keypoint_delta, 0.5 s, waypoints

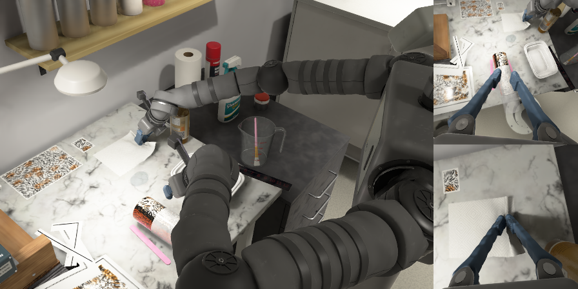R -207 980 1148, -40 86 31, 62 0 79, 1. L -52 760 713, -32 79 53, 85 0 52, 22. Camera 1047, 4 65 76, 100 -6 0

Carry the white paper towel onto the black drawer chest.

R500503500504500503499500495 L500500500
